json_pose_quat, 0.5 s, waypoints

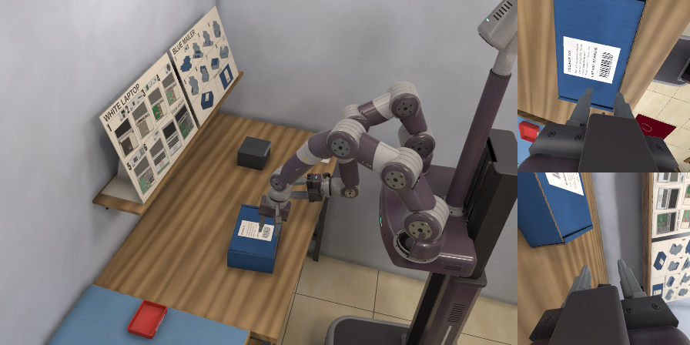R 460 -173 933, 98 -1 -22, 22 0 98, 50. L 497 49 935, 13 -1 -99, -99 1 -13, 42. Base. Camera 378 1297 2174, 10 -77 -62, -99 -16 4
{"right": {"position": [0.460, -0.173, 0.933], "rotation": [0.445, 0.555, 0.548, 0.439], "gripper": 0.050}, "left": {"position": [0.497, 0.049, 0.935], "rotation": [0.046, -0.704, 0.707, -0.049], "gripper": 0.042}, "base": [0.000, 0.000, 0.000]}

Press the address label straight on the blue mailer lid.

{"right": {"position": [0.459, -0.198, 0.951], "rotation": [0.445, 0.556, 0.548, 0.440], "gripper": 0.060}, "left": {"position": [0.484, 0.155, 0.983], "rotation": [0.046, -0.704, 0.707, -0.047], "gripper": 0.060}}
